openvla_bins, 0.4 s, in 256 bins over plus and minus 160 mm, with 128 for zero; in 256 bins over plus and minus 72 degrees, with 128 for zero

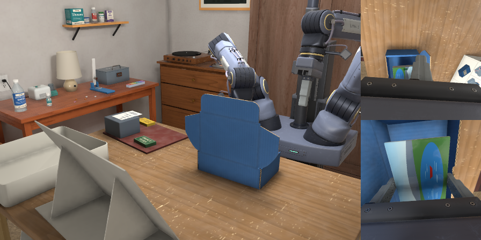R 202 75 1162, 1 94 34, 60 -28 75, 99. L 353 -52 972, -14 98 12, -58 2 -81, 0. Base. Camera 570, -1 -94 -33

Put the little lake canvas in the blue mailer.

128 138 132 128 128 128 223 128 128 128 128 128 128 1 128 128 128
